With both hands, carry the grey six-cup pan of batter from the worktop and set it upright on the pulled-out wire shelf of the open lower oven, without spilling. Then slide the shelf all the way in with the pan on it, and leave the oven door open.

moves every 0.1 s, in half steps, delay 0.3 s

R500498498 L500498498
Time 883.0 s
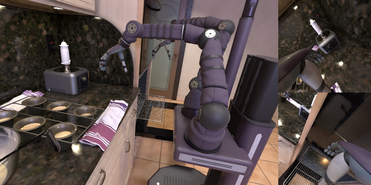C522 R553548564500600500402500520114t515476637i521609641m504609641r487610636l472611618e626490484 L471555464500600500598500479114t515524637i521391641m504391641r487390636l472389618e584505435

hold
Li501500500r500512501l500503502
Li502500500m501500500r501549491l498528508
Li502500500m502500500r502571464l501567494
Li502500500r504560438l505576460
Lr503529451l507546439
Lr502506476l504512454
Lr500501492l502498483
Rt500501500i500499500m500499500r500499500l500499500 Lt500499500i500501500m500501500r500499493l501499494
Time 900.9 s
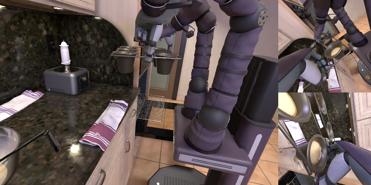C522 R531525441501583556400501500058t516503639i521578640m505574640r488594635l472574621e602488493 L513521374493599514498514401000t515459638i523451640m506451639r491463558l477465552e589487382

R568484622503514503500 L540490637502514500500
R557486626503512503500 L538492638502510500500
R548488630 L534494637502506500500e546516531
R541490633503506505500e590564564 L534496637502504500500
R537490634e609568543 L532496637
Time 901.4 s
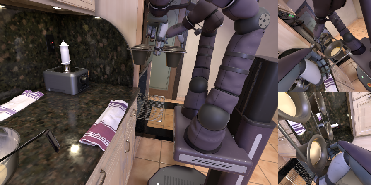C522 R552522467511583554401502517058t516503639i521578640m505574640r488594635l472574621e618497515 L523519404496599515481514403000t515459638i523452640m506451639r491463558l477465552e601489394

R535490633e625570518 L532498637502502500500e531516528
R533490635503502503500e628570499 L532498637e526512514
R533490635e615570491 L530498636e518508500
R531490634 L530496636e513504499
R529490634 L528498636e503500497
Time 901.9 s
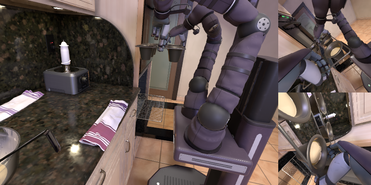C522 R560522496512584554402502520058t516503639i521578640m505574640r488594635l472574621e641512524 L530518434496599515479514403000t515459638i523452640m506451639r491463558l477465552e608492400

R528492636 L530500636e494498501
R528494636 L528502636e484494498
R528498636 L528506636e474492498
R526504635 L528510636e465490500
R527510633 L529514634e460492511
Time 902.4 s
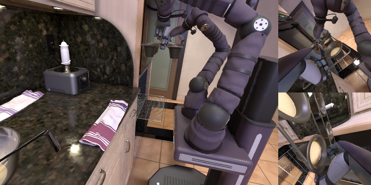C522 R566522523513584553402502520058t516503639i521578640m505574640r488594635l472574621e654524526 L536519461497599514478513403000t515459638i523452640m506451639r491463558l477465552e609493400

R527514633 L529520634e460496524
R527522631 L527526631e459500536
R528530629 L528536629e459504544
R527540625 L526544627e460510550
R526548621 L525554623e461514555
